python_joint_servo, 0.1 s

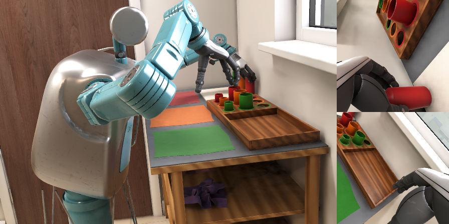R joints 137 58 -70 125 100 -86 42, 480 -180 218, 0 0 -100, 87 50 0, 96, tips 15 -12 123, 21 106 124, 4 106 125. L joints 92 64 -44 64 100 -74 -87, 682 499 82, 49 18 -85, -34 94 0, 35, tips 15 -20 125, 21 -69 125, 4 -71 126. Torso joints 70. Base. Camera 405 -1194 442, -6 96 -28, 100 4 -9
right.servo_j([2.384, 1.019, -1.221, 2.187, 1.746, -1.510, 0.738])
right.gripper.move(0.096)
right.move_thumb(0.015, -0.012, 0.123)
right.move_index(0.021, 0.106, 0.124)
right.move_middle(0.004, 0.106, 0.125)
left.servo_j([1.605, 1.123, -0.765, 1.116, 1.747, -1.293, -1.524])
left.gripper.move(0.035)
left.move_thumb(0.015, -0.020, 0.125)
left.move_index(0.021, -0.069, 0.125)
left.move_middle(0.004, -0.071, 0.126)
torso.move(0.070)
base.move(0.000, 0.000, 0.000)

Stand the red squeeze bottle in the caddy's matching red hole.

right.servo_j([2.384, 1.020, -1.221, 2.188, 1.747, -1.510, 0.738])
left.servo_j([1.624, 1.126, -0.761, 1.126, 1.741, -1.312, -1.506])
left.gripper.move(0.020)
left.move_thumb(0.016, -0.036, 0.122)
left.move_index(0.020, -0.060, 0.123)
left.move_middle(0.004, -0.064, 0.124)
